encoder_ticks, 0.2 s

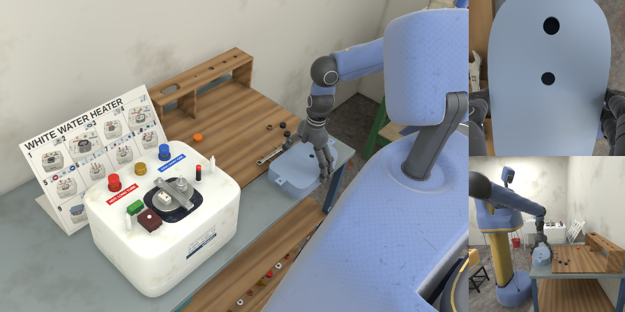R joints 107 71 -127 132 -71 -10 -36, 498 -426 50, 0 0 -100, -100 -6 0, 152, tips 0 -89 177, 15 85 178, -15 86 178. Torso joints 708. Base. Camera -84 528 1113, 50 -52 -70, -67 -74 7
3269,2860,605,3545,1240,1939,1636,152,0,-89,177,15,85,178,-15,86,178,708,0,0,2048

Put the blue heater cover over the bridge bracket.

3269,2860,605,3545,1240,1939,1636,134,0,-75,181,15,75,181,-15,76,181,708,0,0,2048
